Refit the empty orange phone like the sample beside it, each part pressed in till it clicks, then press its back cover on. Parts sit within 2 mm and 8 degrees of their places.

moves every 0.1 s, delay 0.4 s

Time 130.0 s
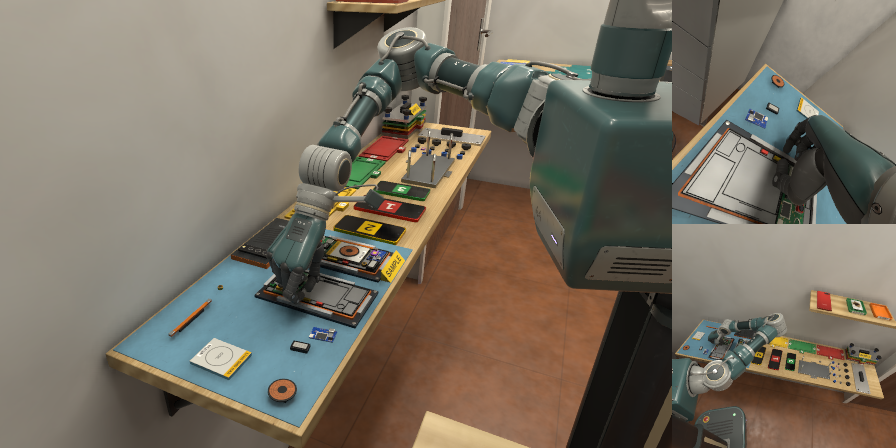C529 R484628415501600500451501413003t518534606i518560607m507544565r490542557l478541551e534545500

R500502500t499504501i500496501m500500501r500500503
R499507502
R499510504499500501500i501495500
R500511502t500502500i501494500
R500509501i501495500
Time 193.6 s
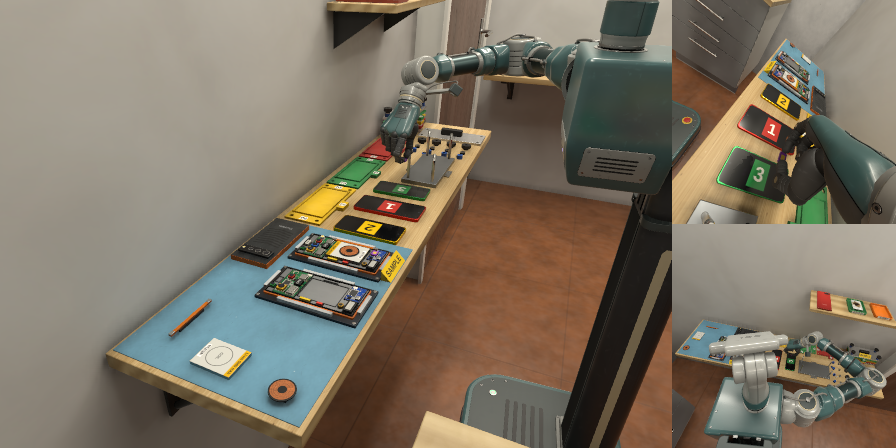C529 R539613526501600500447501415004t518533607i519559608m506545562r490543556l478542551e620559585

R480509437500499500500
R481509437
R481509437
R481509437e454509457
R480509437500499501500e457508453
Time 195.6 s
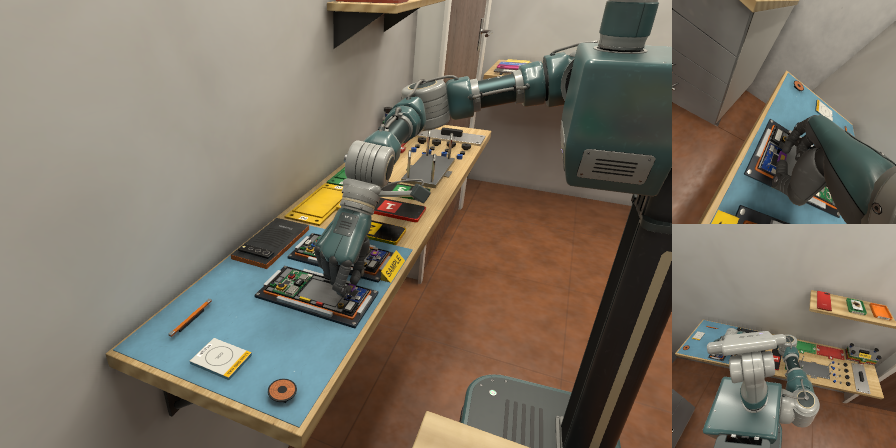C529 R504629420501600501450501413004t518533607i519559608m506545562r490543556l478542551e549573515

hold
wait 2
R503503499500499500500
R504505498500498500500e502509499
R504506498e504513500
R502505499e503512498
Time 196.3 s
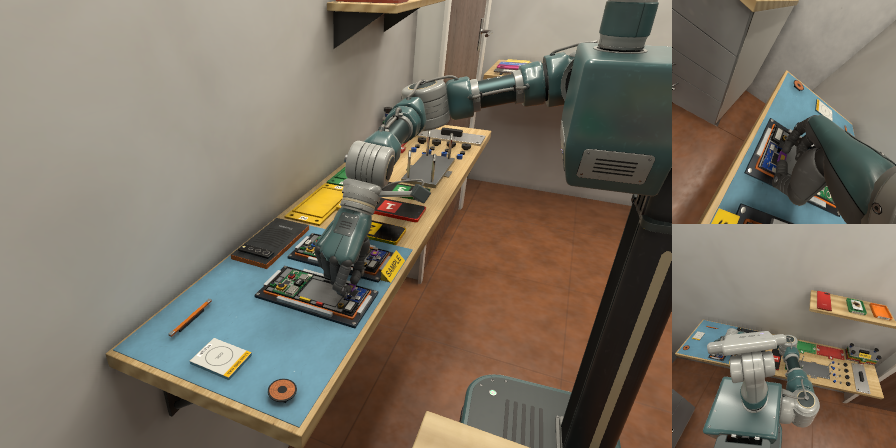C529 R504629421501600500450501413004t518533607i519559608m506545562r490543556l478542551e549573516

Re502507499
Rt502506497i501493496
hold
hold
Rt500503499i501497499
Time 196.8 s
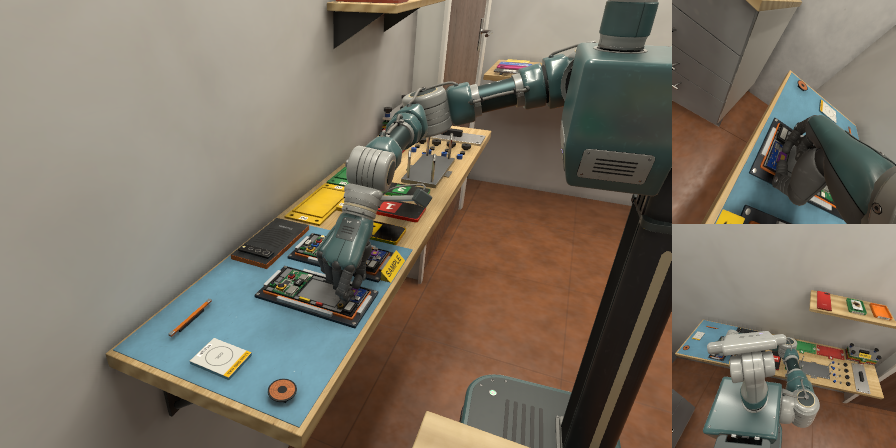C529 R505631420501600500452501412004t518533607i519559608m506545562r490543556l478542551e550577515

R501500500t499500500i500500501
Rt499499500i500501501
R500499500t499498500i500502500
R500496500t499497501i499503500
R501494500t499498500i499504500m500500501r500499501l500500501
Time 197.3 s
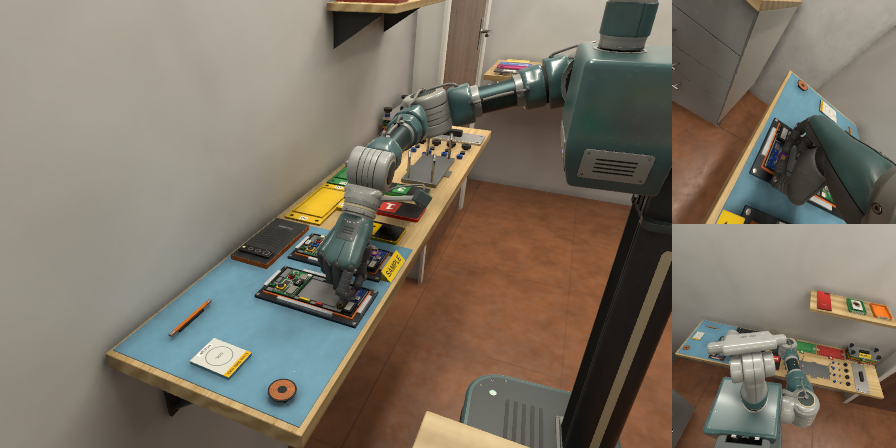C529 R505631420501600500452501412005t519532607i519559608m506545562r490543556l478542551e550577515

R502495500t499500500m500499505r500498504l500498503
Rt500501499m500498507l501498505
Ri500500499m500498508r500498506l500499503
Rm500500506r500500504l501498503
Rt500503500i500496500m500501505r500499506l501499505
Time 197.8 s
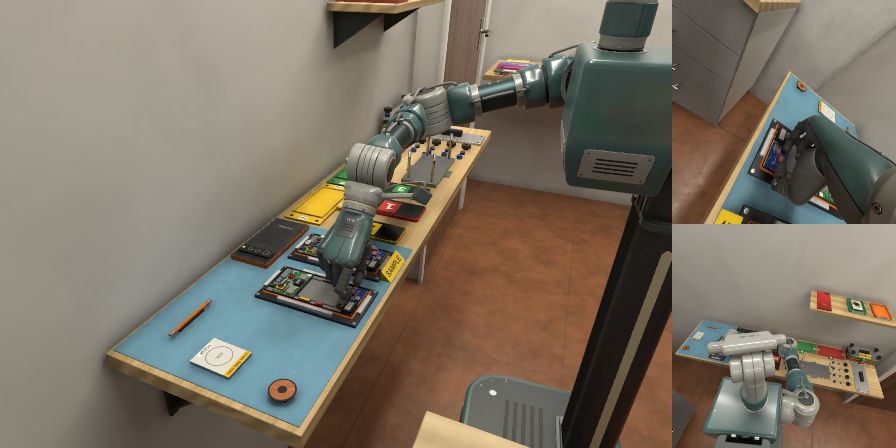C529 R505630420501600500452501412009t518530607i518563608m506545563r490543556l478542551e550577515

R501500500t500505500i500495500
R501500501
R501500502i501495500
R502500502i501495500
R502500502t500501500i501495500
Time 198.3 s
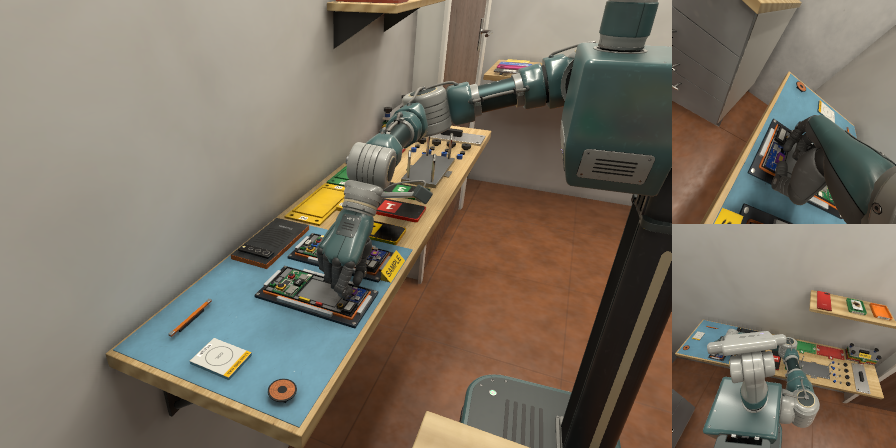C529 R505630420501600500452501412006t518532606i518562608m506544573r490540565l479539558e550577516

R502500502500500501500t500502500i500495500
R501501502t500503500i500496500
R501501502t500503500
R498502501t500504500
R497504499t500504500
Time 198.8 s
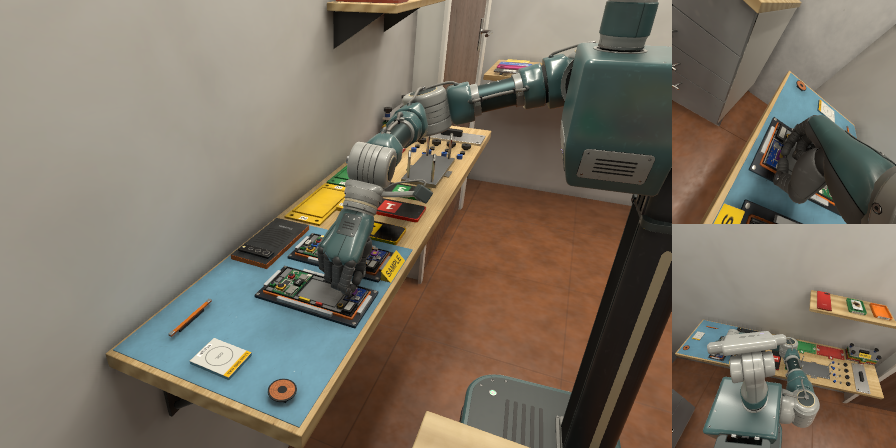C529 R505630421501600500452501412000t518536606i519554608m506544574r490540566l479539560e550577517

R501504499t500500499i500499499
R505506501t500502498i500497498m500500499r500500498l500500499
R504513502t502511493i503489493m500500497l500500497
R501520502t503520486i504481486r500500497
R501521502t504525482i505478483m500500497r500500497l501500497
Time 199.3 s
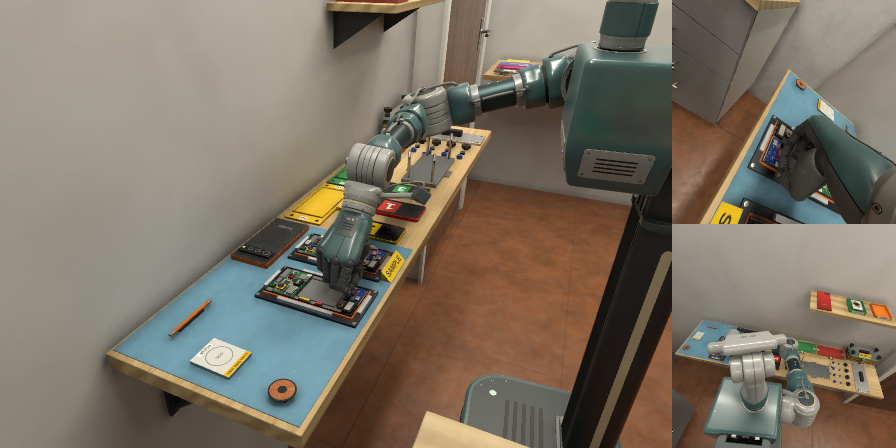C529 R504631422500600500452500412000t517540607i519551608m506544574r490540566l479539560e550577517

Rt504524483m500500497r500500497
Rm500500497r500500497l501501498
Rm500500497r500500497l500500498
R502517502l500500498
R501506502t503517489i503485490m500499500r499500500l501500500
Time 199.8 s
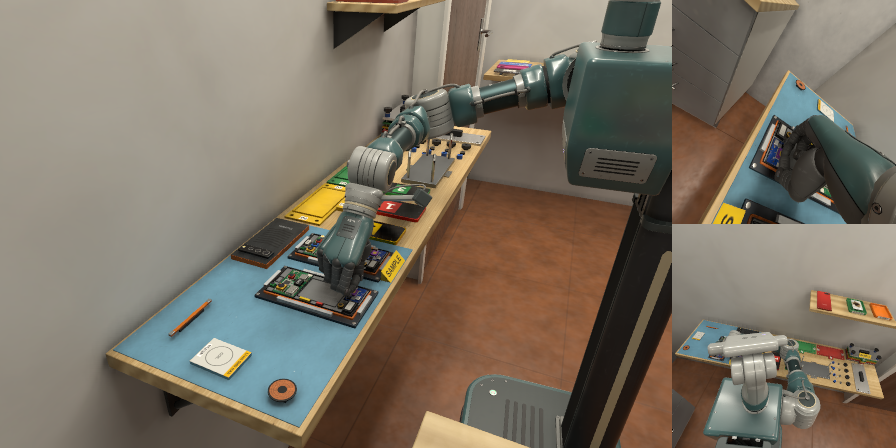C529 R504632422499600498452498412000t518541604i520551605m506544571r490540562l479539556e551579517

R501494501t501504498i500498499m500499503r499501504l500500503
R501488500t500494502i499508502m500499504r500500504
R502483499t500493502i499510502m500499504r500499503
R503482499i499508502m500500502r500500502l500500502
R502483499m500500502r500500502e498489502
R501489500m500501502l500500502e498492501
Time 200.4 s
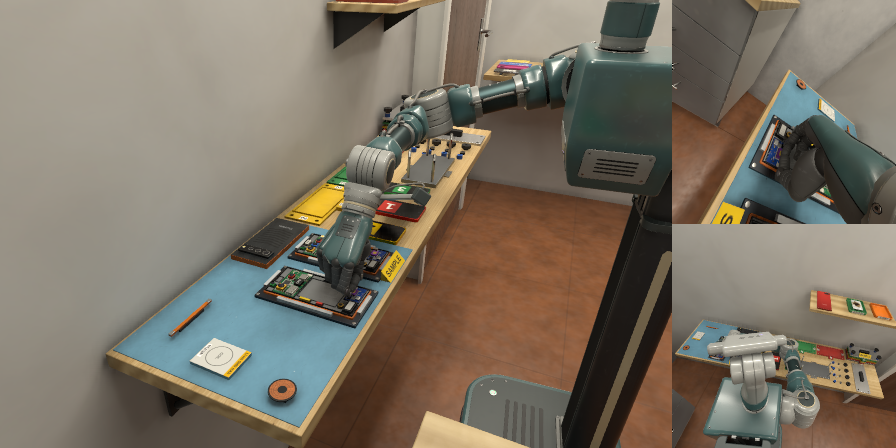C529 R504631422500600500452500412000t518541605i520551606m506543569r490540561l479540555e550578517

Rr500501502e499496500
hold
hold
B500501500
B498507495
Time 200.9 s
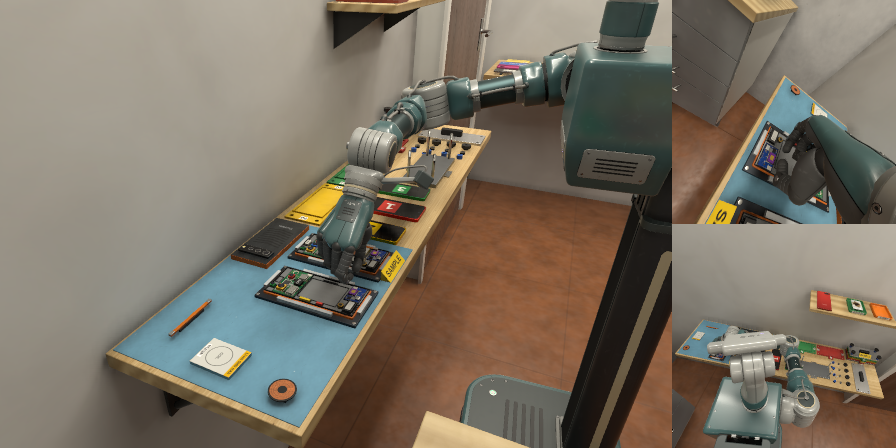C529 R504623422500600500452500412003t518534607i518560608m507543573r490540565l479540559e549573518

B495518487
B490532477
B487544469
R501501496500500500500 B485553462
B484559458
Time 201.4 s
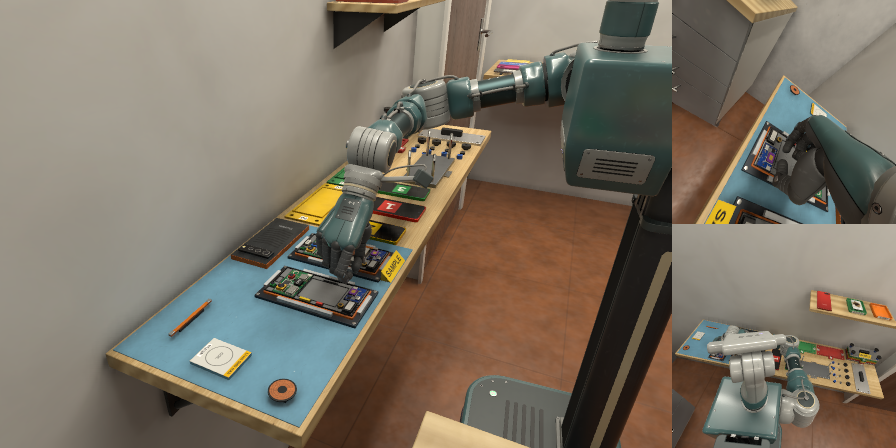C529 R504623422500600500451500413003t518534607i518560608m507543574r490541567l479540559e549573517

B483561456
B484559457
B485555460
B487547466
B490537473
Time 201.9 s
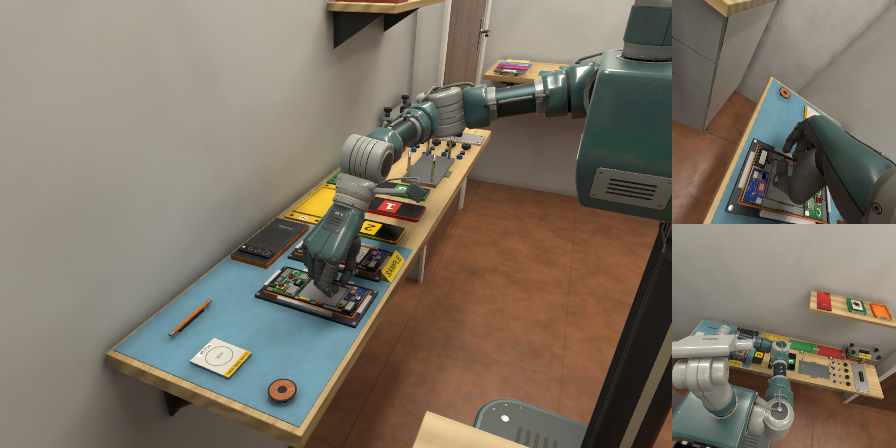C529 R499623412500600500442500419003t518534607i518560608m507543574r490541567l479540559e554573502

R501499501 B493524482
B497511491
hold
hold
hold
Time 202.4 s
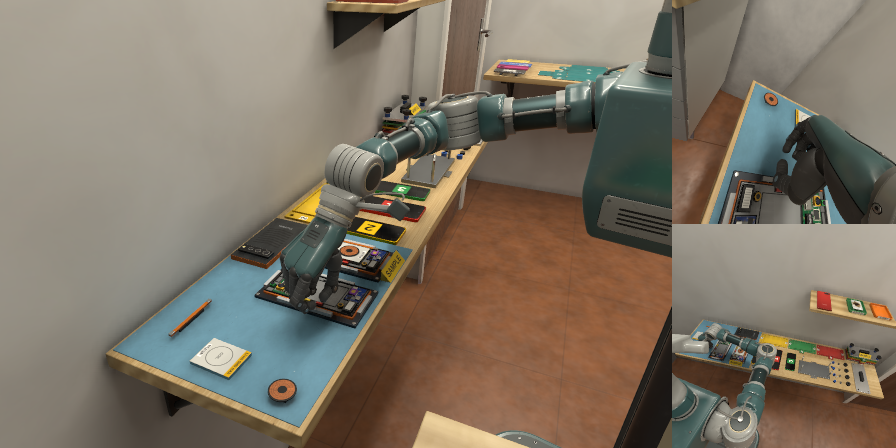C529 R490624402500600500431500427003t518534607i518560608m507543574r490541567l479540559e558573485

hold
hold
hold
hold
hold
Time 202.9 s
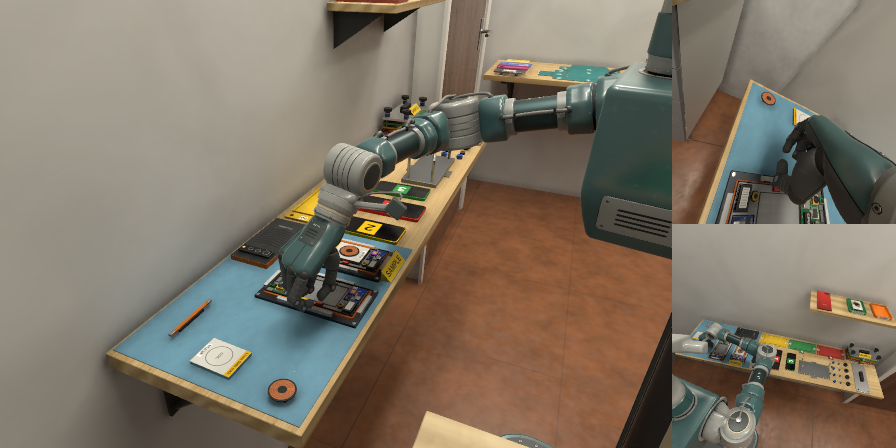C529 R489623403500600500430500428003t518534607i518560608m507543574r490541567l479540559e558573483

R507499511500501500500
R514497525501502501500
R522496542501504501500
R528495552501505501500
R530495558501505501500e539495549
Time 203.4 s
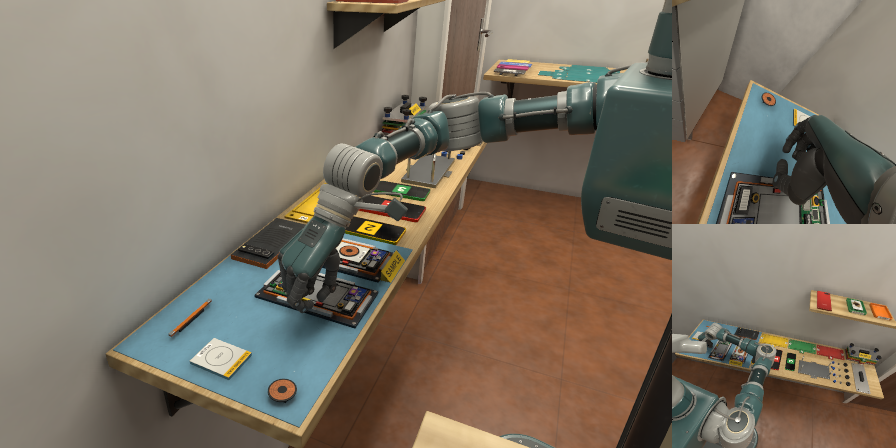C529 R489623402500600500430500428003t518534607i518560608m507543574r490541567l479540559e558573483

R531494558501505501500e542494545
R531494557501505500500e545494541
R531495557502505500500e549494538
R530495557502505500500e550490534
R530495556502505500500
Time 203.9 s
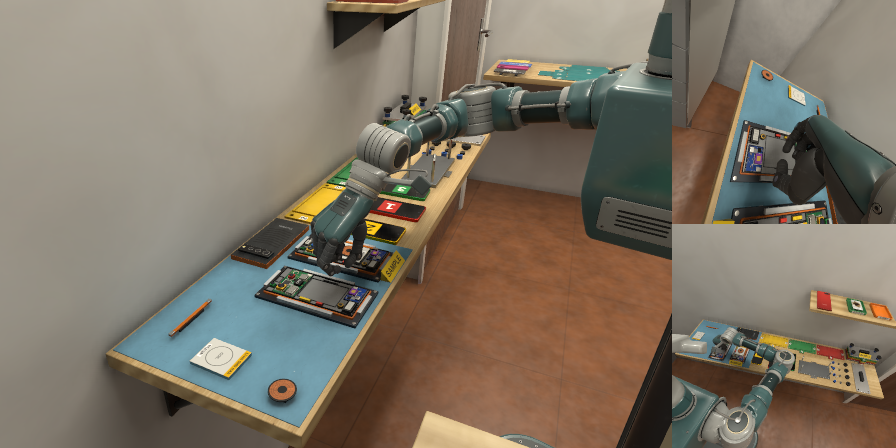C529 R502621427498600501425499434003t518534607i518560608m507543574r490541567l479540559e572573502

R530495556501505501500
R530495556501505501500
R530495557502505500500
R529494556502505500500e555488512
R530494556501505500500e556487508
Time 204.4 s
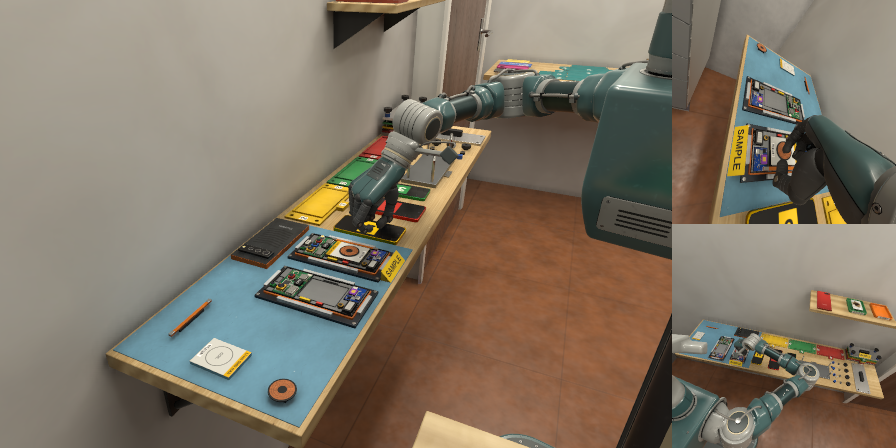C529 R518618457497600504419500441003t518534607i518560608m507543574r490541567l479540559e598569521

R530494556501505500500
R530495557502505500500
R530495556502505500500
R530494556502505501500
R530494556502506501500
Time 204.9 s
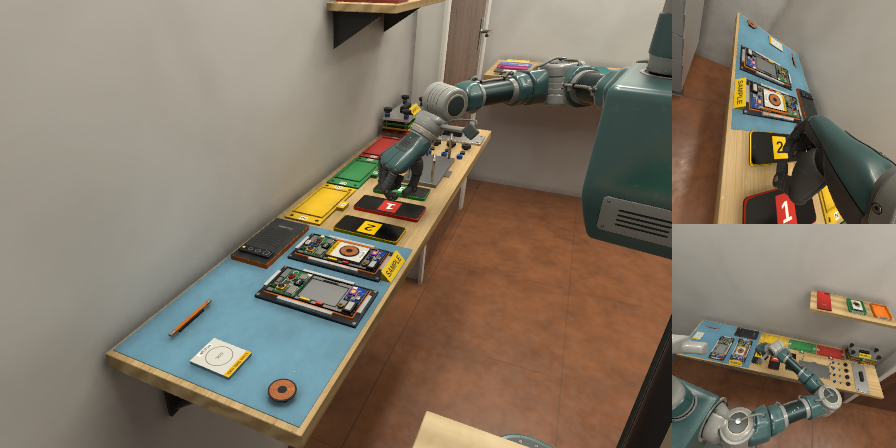C529 R534615487496600506414499449003t518534607i518560608m507543574r490541567l479540559e628564529

R530494556501506500500
R530495556501505500500
R530495556502505500500
R530494556502505501500
R530495556502505501500
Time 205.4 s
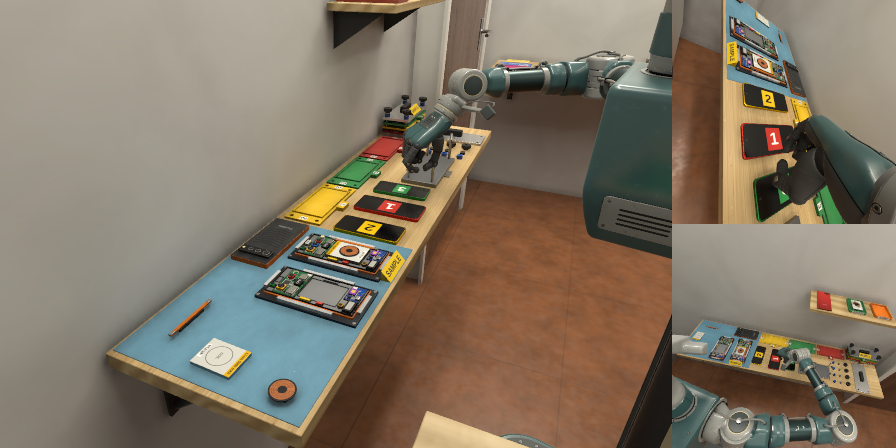C529 R550613517495599509409500458003t518534607i518560608m507543574r490541567l479540559e652560527

R530496556502505500500e512494496
R529497556502505500500e506495498
R529497556502505500500
R530498556502505500500
R530497556502505500500
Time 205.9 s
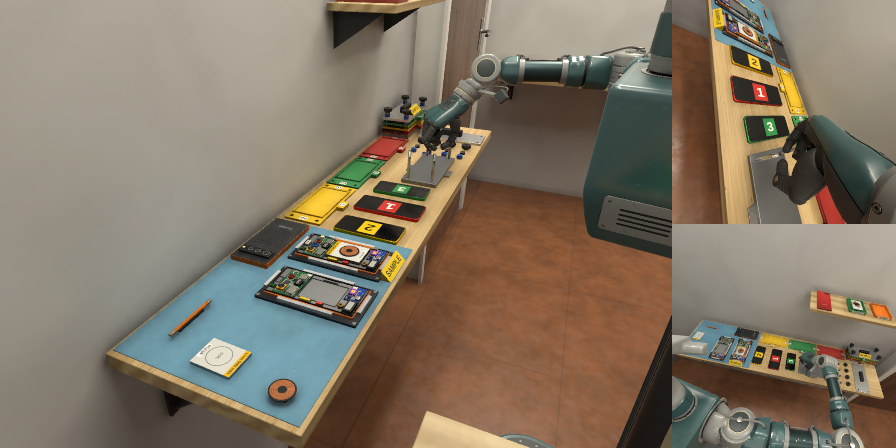C529 R566611547495599512406499466003t518534607i518560608m507543574r490541567l479540559e664557523

R529497556502505501500
R528499553502505501500
R524507543501505500500
R518519531501504500500
R509534516
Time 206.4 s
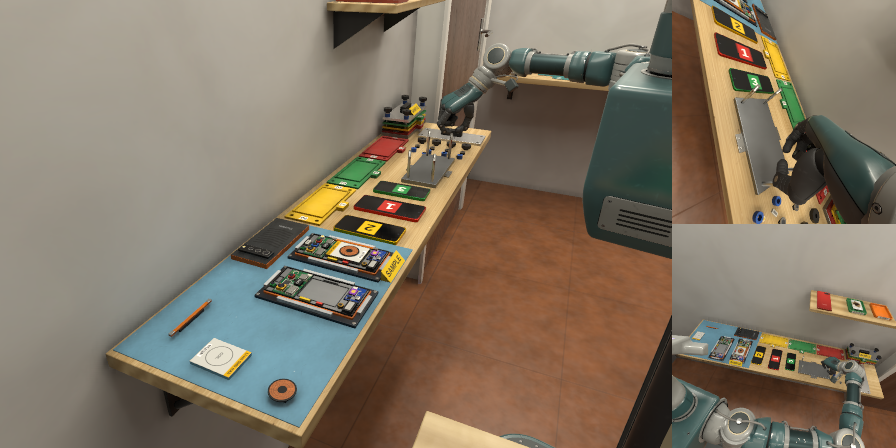C529 R582609577496599515403500475003t518534607i518560608m507543574r490541567l479540559e665557523

R503542505e487511504
R500530499
hold
hold
R501498498
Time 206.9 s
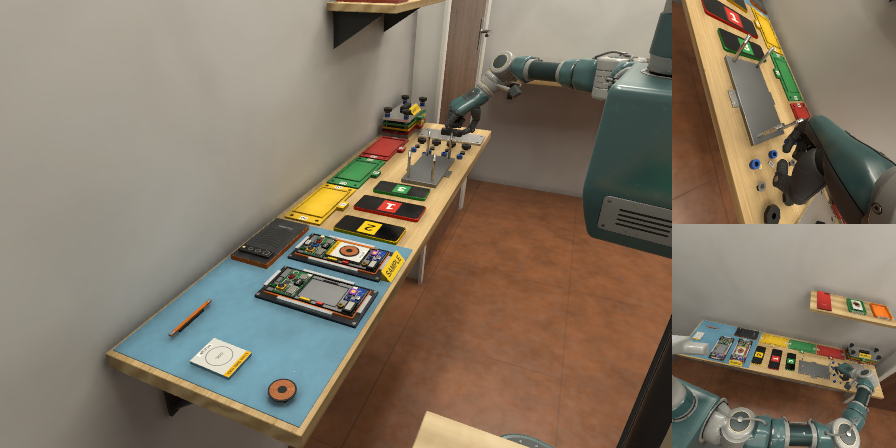C529 R591620595496599516402499480003t518534607i518560608m507543574r490541567l479540559e657560526

hold
hold
hold
R499498498
hold
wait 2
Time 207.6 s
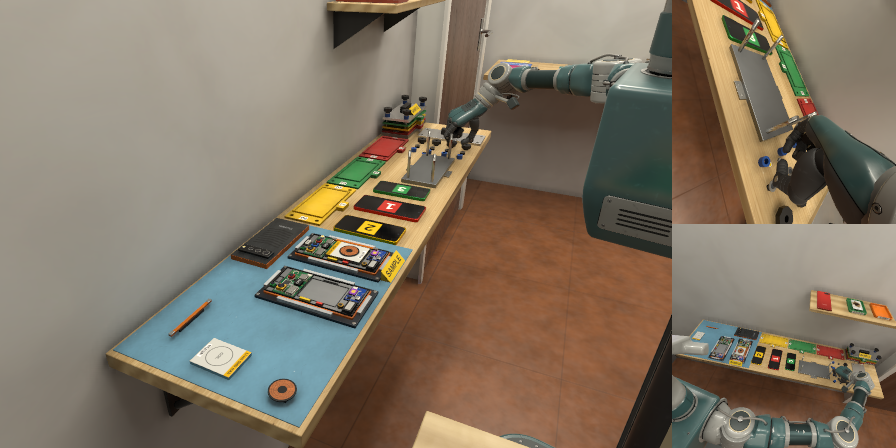C529 R591625595496599517402500481003t518534607i518560608m507543574r490541567l479540559e656562526

R501504500
R502509502501501499500
R502516504
R502518504
R501519502
R501517500
R500512498
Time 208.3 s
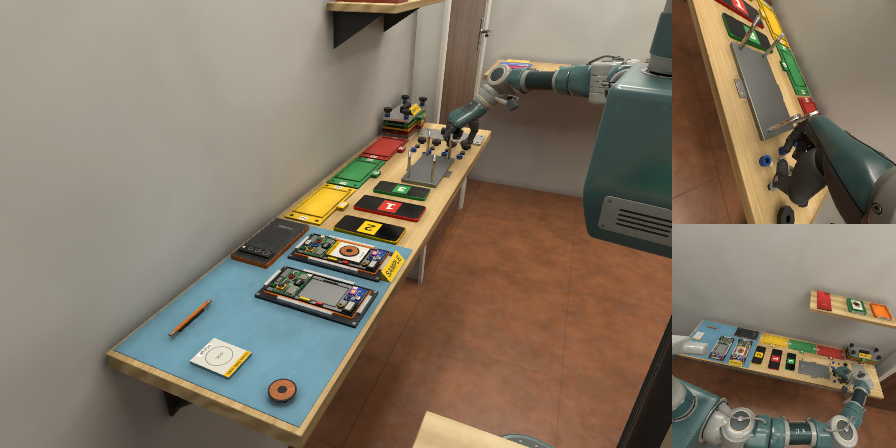C529 R591627596497598517402500481003t518534607i518560608m507543574r490541567l479540559e655563526

R500506498
R500503498500500500500
Rt500499500
Ri499501501
hold
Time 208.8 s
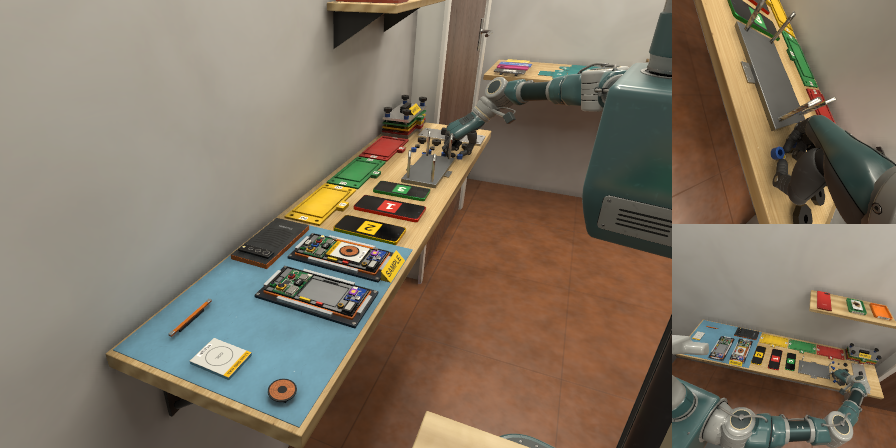C529 R592635597497598517402501481003t518534607i518560608m507543574r490541567l479540559e651566526

R501502498i499502501
R501501497
Ri499502502
Ri499502502
R501500497
Ri499503502
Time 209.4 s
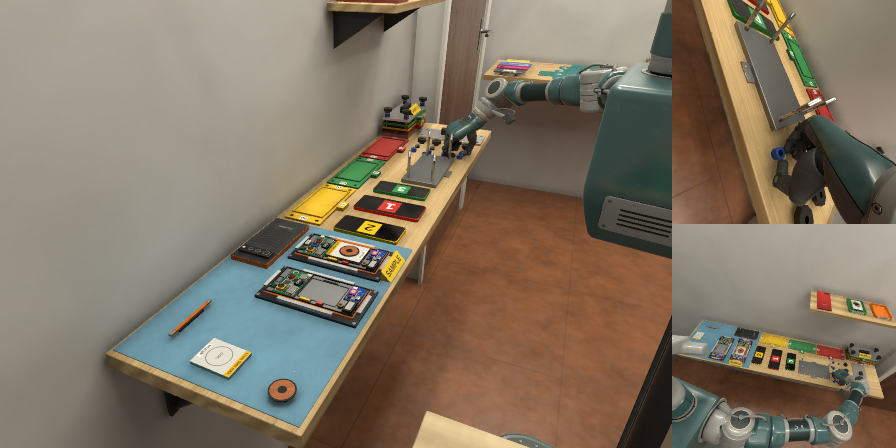C529 R591636597497598517402500481003t517533606i518560607m507543574r490541567l479540559e651567526

hold
Rt500503500i500499501
Rt500505500i500496501
hold
Rt500498500i500495500
Ri501495500
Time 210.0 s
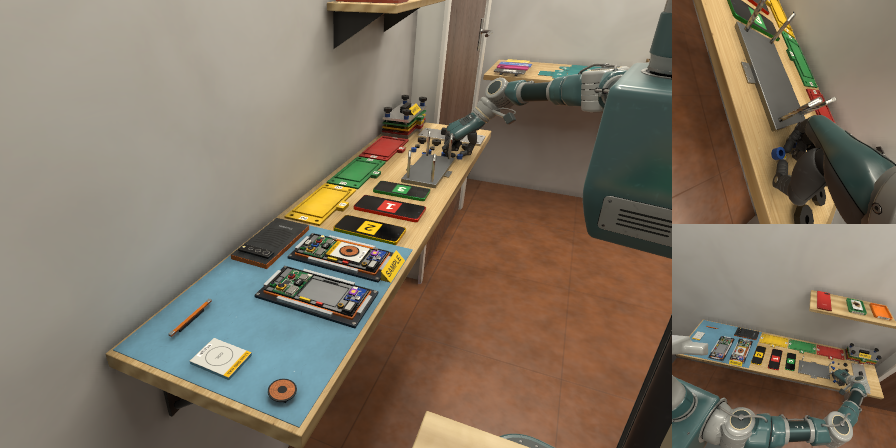C529 R592636597497598517402500482004t518533606i518560607m507543574r490541567l479540559e652567526

Ri501495500
Ri501496500
Rt501503498i500500499r500500499
Rt501505498i500499499m500500497r500500497l500500498
R502500498i500499499
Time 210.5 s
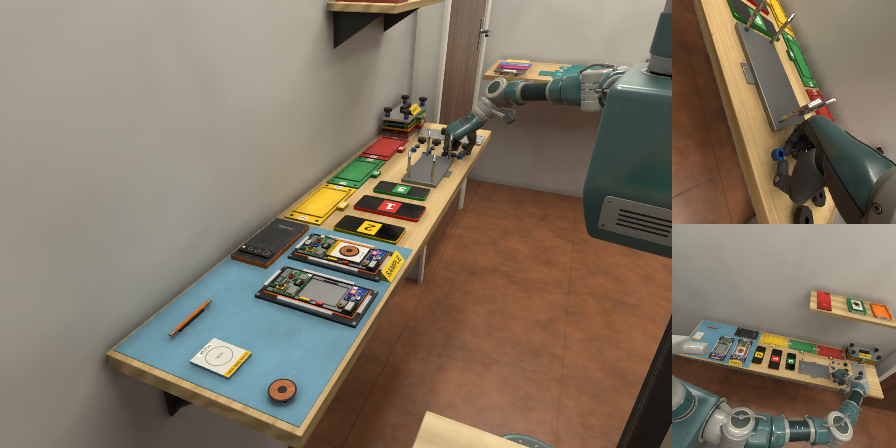C529 R591636597497598517402500481000t517534607i519555608m507543574r490541567l479540559e652567526

R501497498i500497499m500500497r500500497l501500497
R501492498m500500497r500500497
R501488498t501504499m500500497r500500497l501501498
R501489497t500504499m500500497r500500497l500500498
Rt500503499m500500497r500500497l500500498
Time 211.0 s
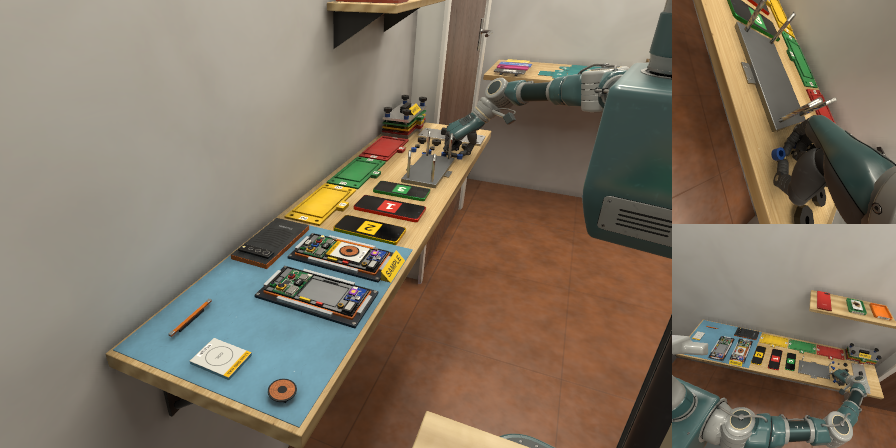C529 R591636597497598517402500481000t517535606i519554607m507544571r490540564l478540558e652567526

Rt500502499r500501498l500501498
R499499499i500498499m500500499l500501499
Rm500500501r500501500
Rr500500501l500499501
R500494498
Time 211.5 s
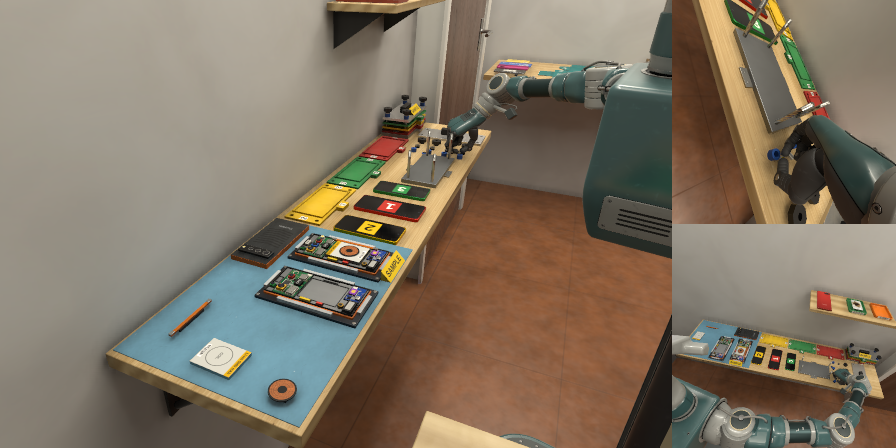C529 R592632597497598517402500481000t517536606i519554607m507544567r490540560l479540554e653565526

R500471498
R500446496
R494438487
R485448475500501500500
R473471461e517487495
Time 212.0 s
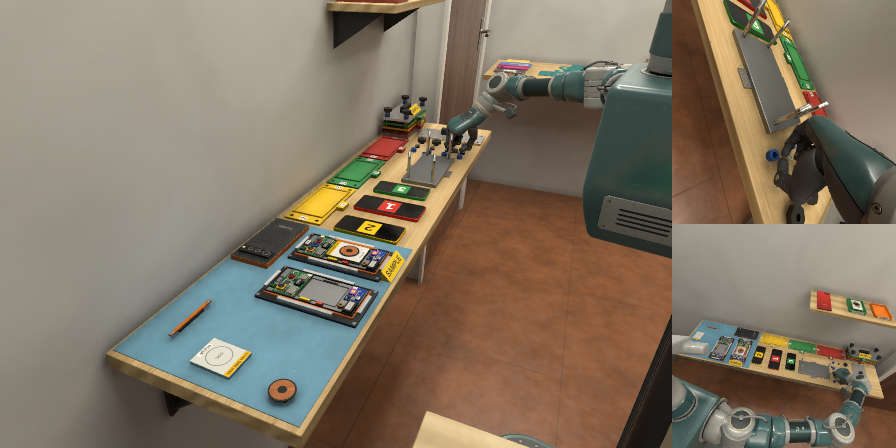C529 R591631597497598517402500481000t517536606i519554607m507544567r490541560l478540554e653565526

R466492450500502499500
R462503444
R462505443500502500500
R462504444
R462503444499502500500
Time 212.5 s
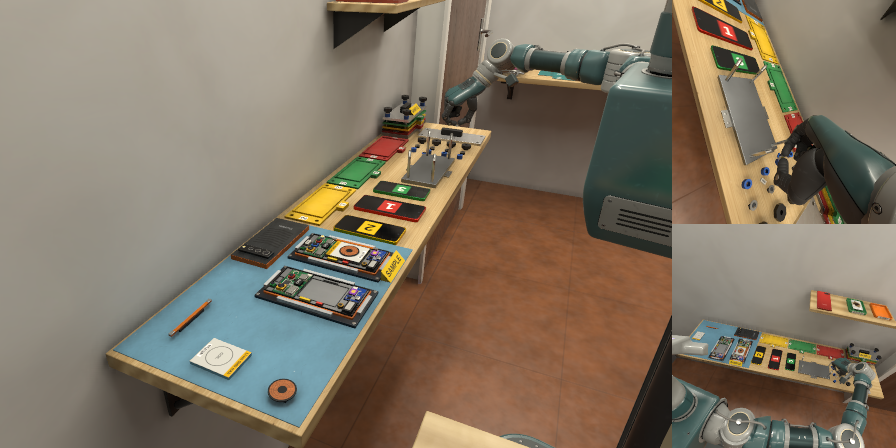C529 R583608585497598518402500483000t517536606i519554607m507544567r490541560l478540554e662557524

R462503444499502500500
R462504444500502500500
R462506444500502500500e479503507
R461507443e473504508
R461508444500502500500e468506508
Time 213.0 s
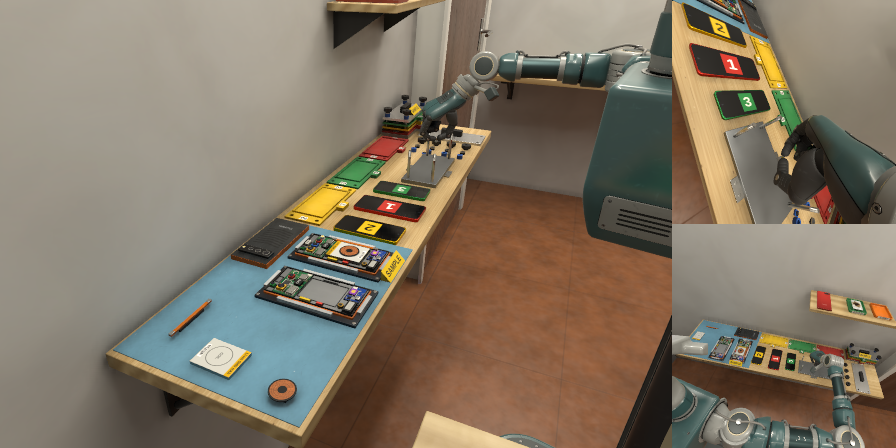C529 R563610557498598518401501486000t517536606i519554607m507544567r490541560l478540554e663557524

R462509444500502500500e463507508
R462509444500502500500
R462507444500502501500
R462507444499502501500
R462509444500502500500
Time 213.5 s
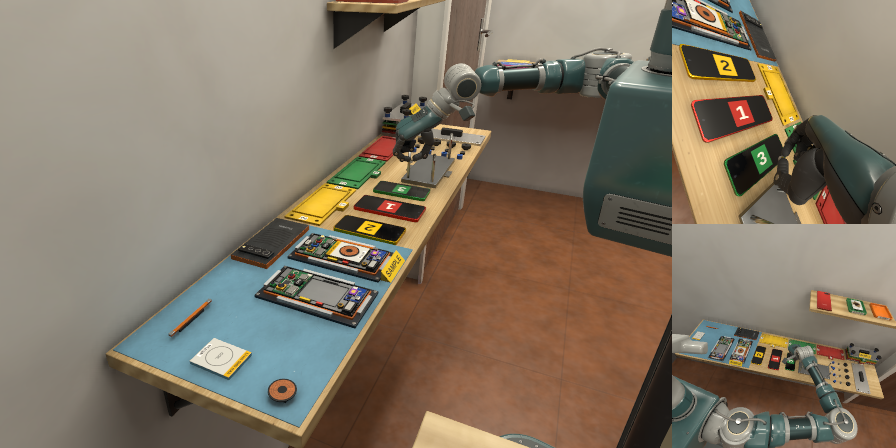C529 R543614528499598518401501489000t517536606i519554607m507544567r490541560l478540554e650559528

R462509443500502500500
R462508443500502500500
R462508444500502500500e441512482
R462508444500502500500e441510477
R462508444500502501500e443511472
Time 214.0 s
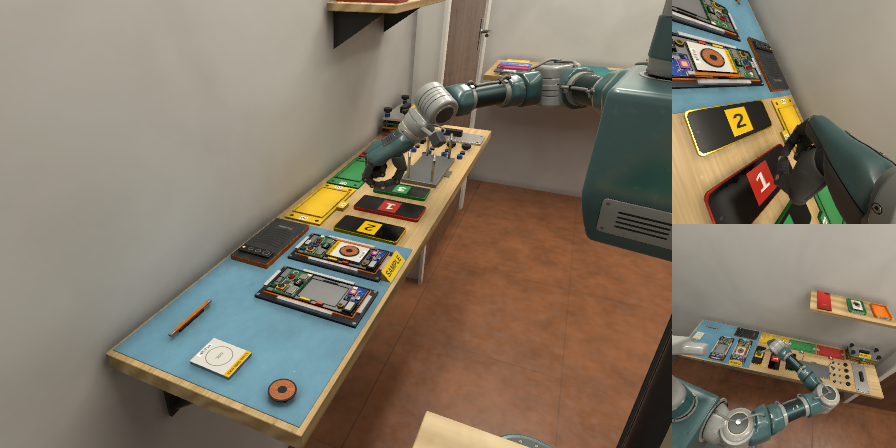C529 R523619500499598518400501492000t517536606i519554607m507544567r490541560l478540554e625565529

R463509444e446512468
R463509444500501500500e447510463
R463509444500502500500e449509458
R462508444t499502499i500497498e453508454
R464508446500502501500i501496498e458507452
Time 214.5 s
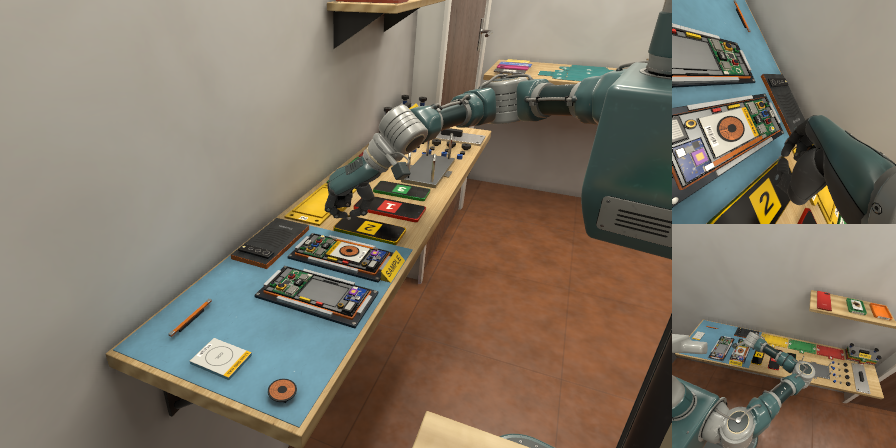C529 R502623471500599517400501495000t517536606i519554607m507544567r490541560l478540554e593571519

R470507455t500503499
R479505467m500501499r499501499l500501499
R489502483t501504498m500501498r499501498
Rt500504498
Rt500503498i500498499
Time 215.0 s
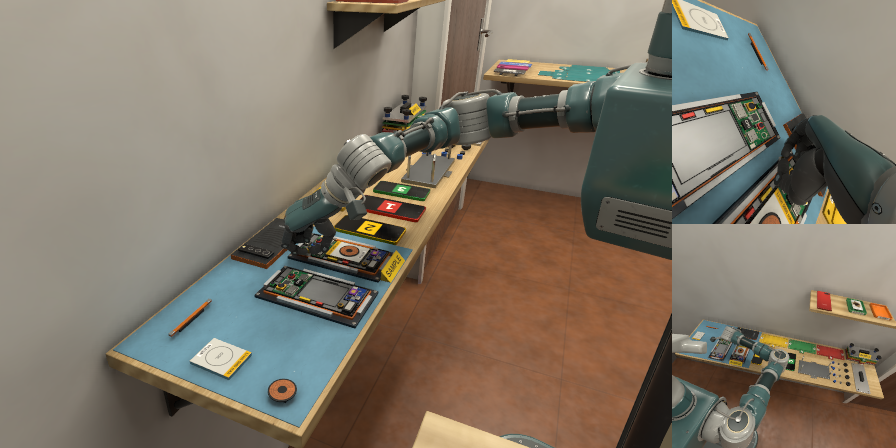C529 R483628443501599517400501498000t517535606i519553607m507544567r490541560l478540554e568575497

Rt500503499m500499501r500500501l501500501
Rm500499502
Rl501499501
hold
R501500500
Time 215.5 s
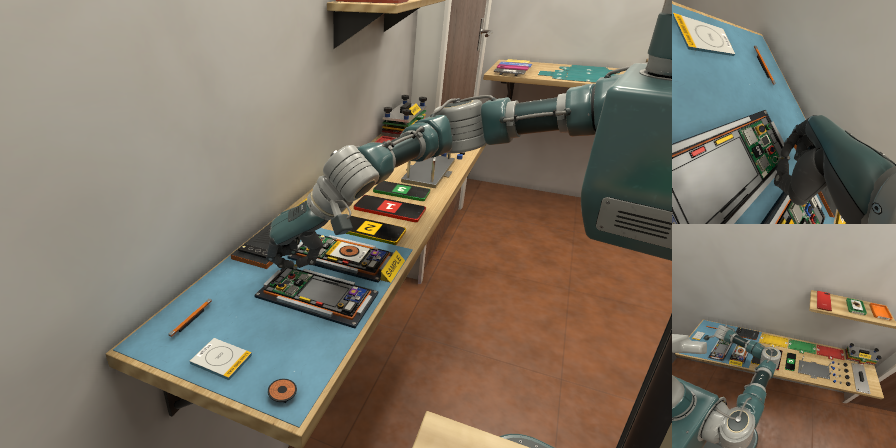C529 R478629437500598517400501498000t517535607i519553607m507545566r490542558l478541553e562576488

hold
hold
hold
R500503497
R500506495
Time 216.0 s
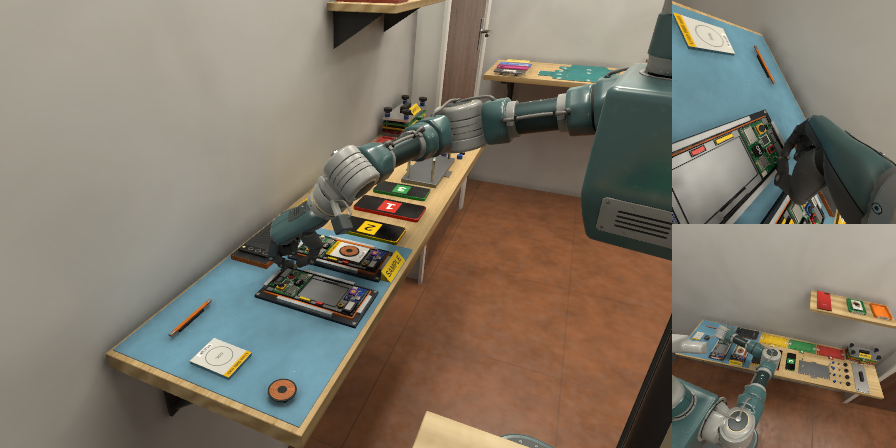C529 R478629438500599517400500498000t517535607i519553607m507544567r490542560l479540554e562576488

R501508496
R501506498
hold
R500503499
Rt502503499r500500501
Ri501496499
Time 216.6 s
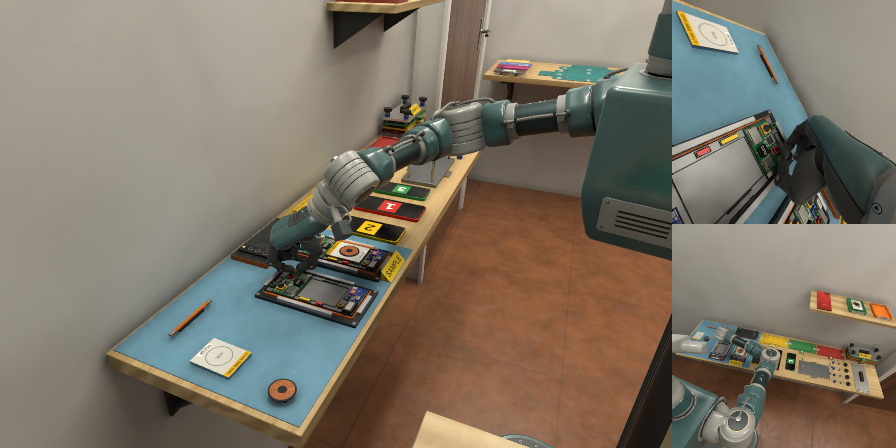C529 R478631436500598517400500498000t516535606i519553607m507544567r490542560l479540554e562578487

Rt501503499i500497499r500500499
Rt500501500i500499500r500500499
R501501499t500499500i500501499
Rt500498500i500502499
R500499500t500497500
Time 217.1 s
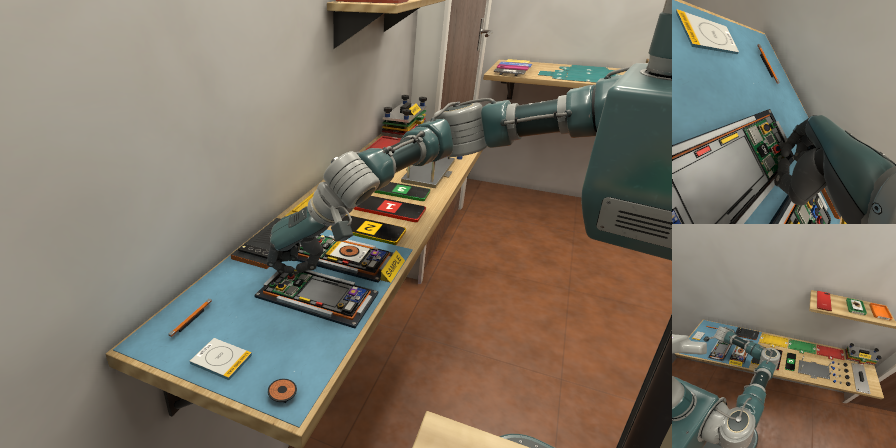C529 R478631436500599517400500498000t516535606i519553608m507544567r490542560l479540554e562578487

R500494500i500502500
R500490500
R501492499t501501501i499503501m500500502r500500502l500500502
Rt501502501m500500505r500500503
Rt501502500m499500505r500500503
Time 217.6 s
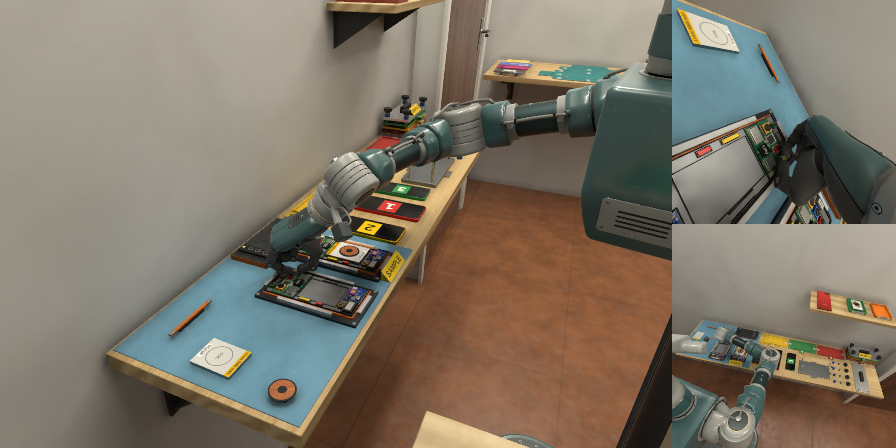C529 R478631436500599517400501498001t516533606i519555607m507544567r490542560l479540554e562578487

Ri500501500m499499503l500500502
Rt501503500i500497500m500500503r500499504l500499503
R503500500t501505500i501495500
R505501501
R507501501i501495500
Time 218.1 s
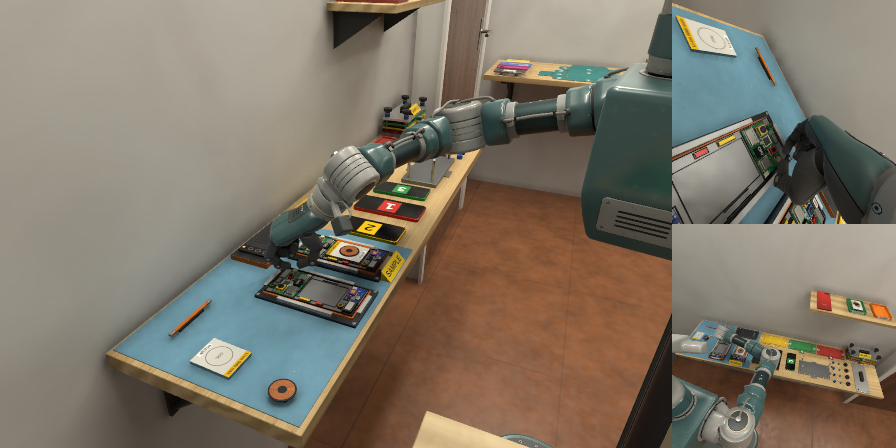C529 R478629436500598517400500498002t517534606i518559608m506543572r490541563l478540556e562577488

R506502501
R503503502t500503500
R501504503t500504500
R501504500
R502506497t500501499i500497499m500500499r500500499
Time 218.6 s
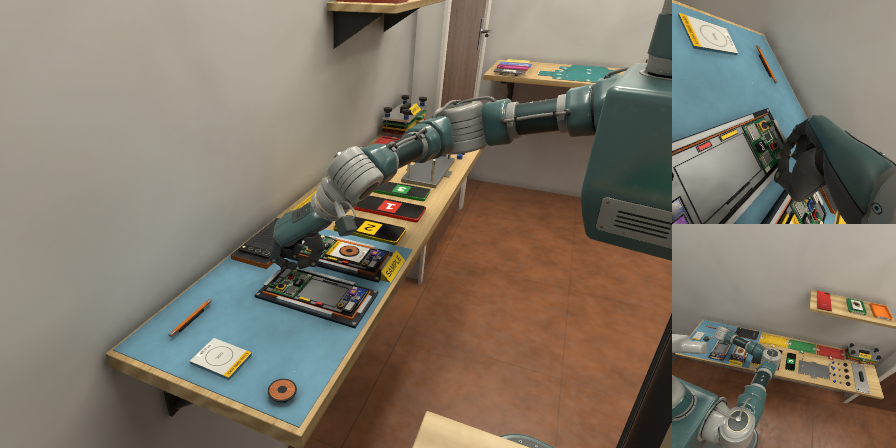C529 R480629437500599517400500498000t518539606i519553608m507543574r490540566l478539559e562577489

R502514499t500501498m500500497r500500497l501501498e500503498
R502520501i500497499
R503520502m500500497r500500497l501500497
Rm500500497r500500497l500500498
R504519501t500502500r500501498
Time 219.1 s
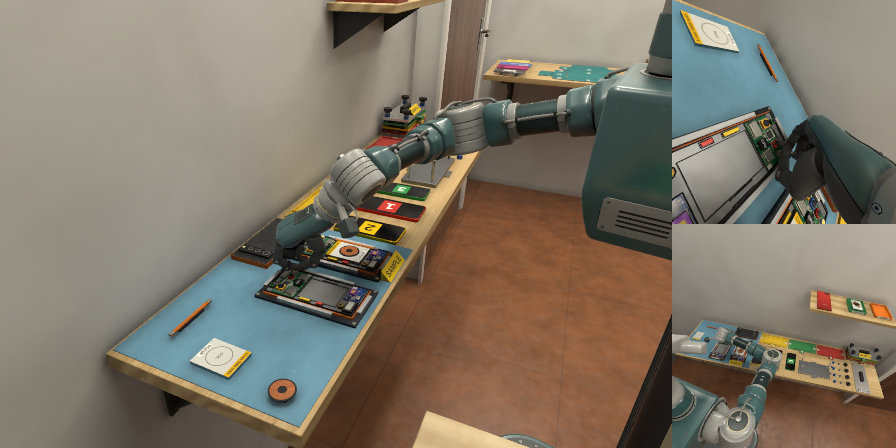C529 R481630437500599517400500498000t517541607i519552608m507543574r490540566l478539559e563578489

Ri500499502m500500498l500501499
R504516501
R503505501t500500501i499502503m500500501r500500501l500500501
R504493503t500495502i499508504m499500502r500500502
R509489512501502499500t500492501i498512503l500500502
R516488524500503500500m500500502r500500502l500500502
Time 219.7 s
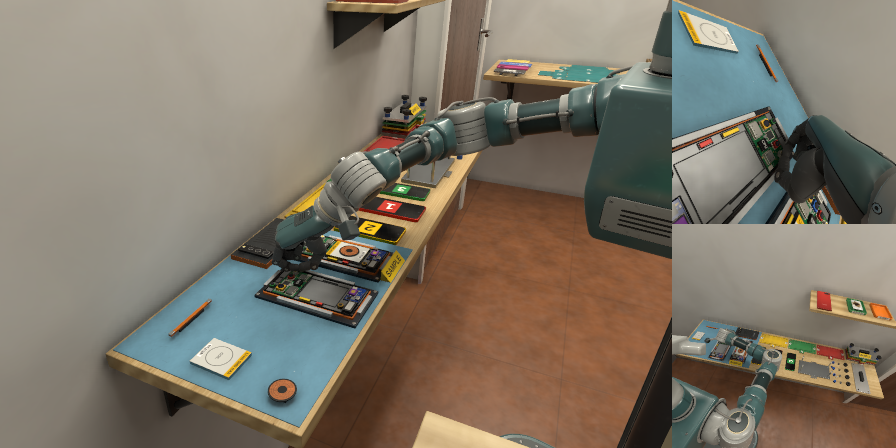C529 R480631437498599516400498498000t518539605i520550604m507544569r490541561l479540555e563578489

R526490538499503500500m500500502r500500502e526495535
R533490550499504500500m500500502r500500502e536493543
R536490556499505500500m500500502l500500501e543494544
R537491556499505500500m500500502r500499501e547493541
R536491556498505499500r500499501e549492537
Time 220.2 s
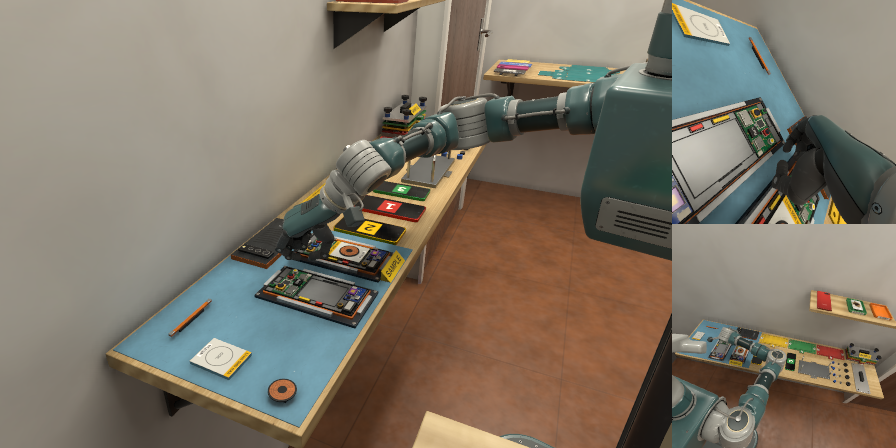C529 R485628444500599516400500501006t518532606i518562608m506544571r490541564l478540558e566577494

R536491556498505499500l501499501e552492533
R536491555499505500500e553491528
R536490555499506500500e555490524
R535490555499506500500e555487520
R535491555498505500500
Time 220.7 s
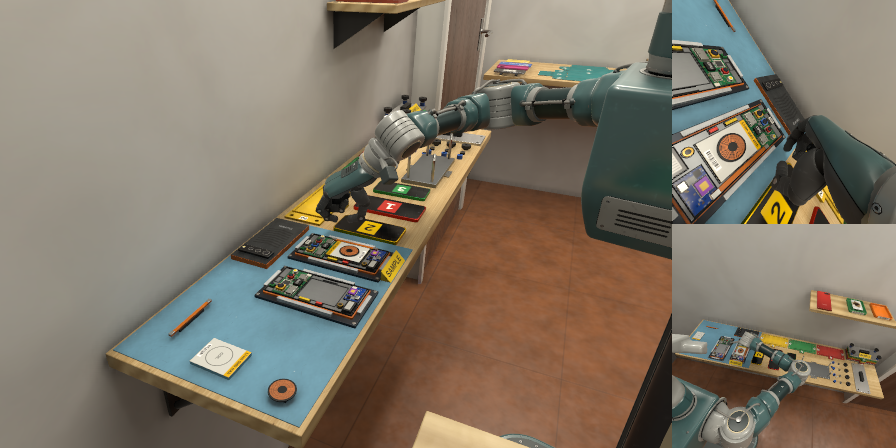C529 R504623473501599513400500510007t518531606i518563608m506543574r490540566l478540559e589573516

R536491555498505500500
R536491556498505500500
R536491555499505500500
R536490555499505500500
R536490555499505500500e543487497
